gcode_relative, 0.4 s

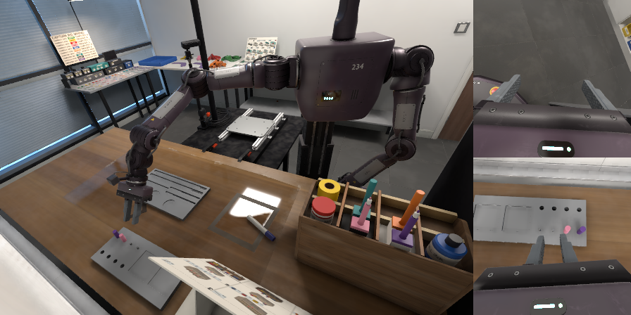R 483 -729 1007, 56 -20 -81, -28 -96 4, 27. L 18 271 615, -20 66 -72, 71 60 36, 110. Base. Camera 906 -270 1576, -79 -13 -60, -9 99 -10

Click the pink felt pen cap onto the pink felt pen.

T1 G91 G1 X1.1 Y-37.6 Z-23.9 A1.0 B-3.5 C-6.2 S27.1
